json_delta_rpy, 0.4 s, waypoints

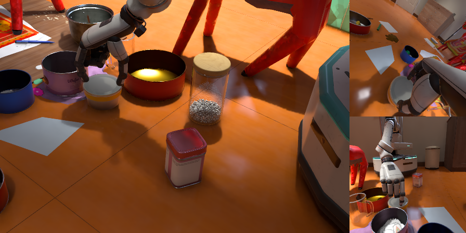R 776 -401 83, 1 0 -100, 98 -20 1, 51, tips 22 16 176, 21 114 177, 9 62 106, -14 57 94, -30 55 85. Camera 735 583 713, -14 -78 -61, -99 13 7

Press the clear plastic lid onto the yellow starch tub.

{"arm": {"position": {"x": -4.0, "y": 1.5, "z": 14.5}, "rotation": {"roll": 0.0, "pitch": 0.3, "yaw": 0.3}, "grip": 0.44, "thumb": {"thumb_x": -1.0, "thumb_y": -1.9, "thumb_z": 0.0}, "index": {"index_x": -0.7, "index_y": 13.3, "index_z": 0.6}, "middle": {"middle_x": 0.0, "middle_y": -0.7, "middle_z": -0.3}, "ring": {"ring_x": -0.1, "ring_y": 0.5, "ring_z": -0.4}, "little": {"little_x": 0.4, "little_y": 0.8, "little_z": -0.3}}}
